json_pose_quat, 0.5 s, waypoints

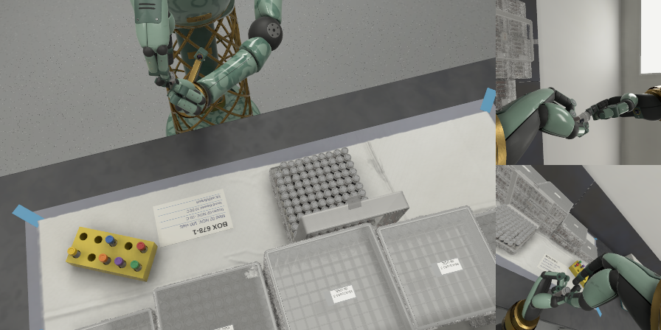R 468 -90 211, 0 0 -100, 95 -31 0, 8, tips 12 25 105, 13 54 105, 5 36 62. L 482 -105 193, 4 -56 83, -88 -41 -23, 0, tips 14 -36 102, 15 -35 56, 5 -34 51. Camera 891 -72 705, -43 10 -90, 26 97 -2
{"right": {"position": [0.468, -0.090, 0.211], "rotation": [0.002, -0.808, -0.589, 0.001], "gripper": 0.008, "thumb": [0.012, 0.025, 0.105], "index": [0.013, 0.054, 0.105], "middle": [0.005, 0.036, 0.062]}, "left": {"position": [0.482, -0.105, 0.193], "rotation": [0.487, 0.166, -0.241, 0.823], "gripper": 0.000, "thumb": [0.014, -0.036, 0.102], "index": [0.015, -0.035, 0.056], "middle": [0.005, -0.034, 0.051]}}

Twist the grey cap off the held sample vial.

{"right": {"position": [0.471, -0.092, 0.191], "thumb": [0.012, 0.025, 0.104], "index": [0.014, 0.054, 0.105], "middle": [0.005, 0.036, 0.063]}, "left": {"thumb": [0.014, -0.058, 0.092], "index": [0.014, -0.030, 0.054], "middle": [0.005, -0.030, 0.050]}}
